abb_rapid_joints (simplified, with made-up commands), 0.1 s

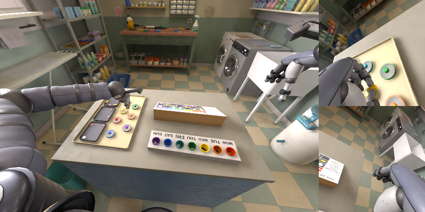R joints 93 45 -58 100 -112 101 -133, 567 -221 340, 0 0 -100, 100 0 0, 96, tips 15 -12 123, 21 106 124, 4 106 125, -13 107 122, -28 104 102. L joints 89 68 -102 105 49 -65 78, 566 390 68, 1 0 -100, -88 -47 -1, 0, tips 18 -36 106, 19 -56 108, 6 -44 64, -10 -42 58, -22 -41 52. Torso joints 656. Base. Head 20 42. Camera 128 29 554, 70 25 -67, 34 -94 0
T_ROB_R: MoveAbsJ [93.3,45.0,-57.6,100.4,-111.8,100.5,-133.4], v10, fine, tool0;
T_ROB_R: g_MoveTo 96.0;
T_ROB_R: Set_thumb [14.9,-12.0,123.1];
T_ROB_R: Set_index [21.1,105.6,124.2];
T_ROB_R: Set_middle [3.9,106.3,125.3];
T_ROB_R: Set_ring [-12.5,106.7,121.6];
T_ROB_R: Set_little [-28.2,104.3,102.2];
T_ROB_L: MoveAbsJ [89.4,67.6,-102.2,104.7,49.2,-65.3,77.6], v10, fine, tool0;
T_ROB_L: g_MoveTo 0.0;
T_ROB_L: Set_thumb [18.0,-35.6,105.8];
T_ROB_L: Set_index [18.9,-56.2,108.1];
T_ROB_L: Set_middle [6.2,-44.3,64.3];
T_ROB_L: Set_ring [-10.3,-41.7,57.5];
T_ROB_L: Set_little [-21.6,-41.4,52.1];
Set_torso [655.6];
Set_base [0.0,0.0,0.0];
Set_head [19.9,42.2];

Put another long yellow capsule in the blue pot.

T_ROB_R: MoveAbsJ [93.4,45.0,-57.6,100.4,-111.7,100.6,-133.4], v10, fine, tool0;
T_ROB_L: MoveAbsJ [89.4,64.2,-102.4,111.8,47.2,-73.1,87.3], v400, fine, tool0;
T_ROB_L: Set_thumb [18.4,-39.5,104.3];
T_ROB_L: Set_index [19.3,-52.6,105.9];
T_ROB_L: Set_middle [6.3,-44.3,64.3];
T_ROB_L: Set_ring [-10.5,-41.9,57.4];
T_ROB_L: Set_little [-21.3,-41.5,52.0];
Set_torso [654.7];
Set_base [0.1,0.0,0.0];
